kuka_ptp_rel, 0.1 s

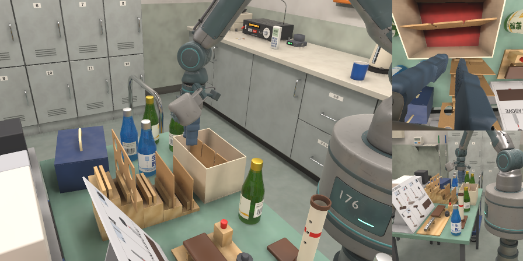R joints 52 40 107 4 33 -31, 367 -412 172, 3 2 -100, 39 92 3, 20. Torso joints 240. Base. Camera 840 244 628, -53 -71 -46, -81 58 3

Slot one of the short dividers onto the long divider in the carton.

PTP_REL {A1 -0.22, A2 0.23, A3 -0.63, A4 0.12, A5 0.67, A6 -4.39}
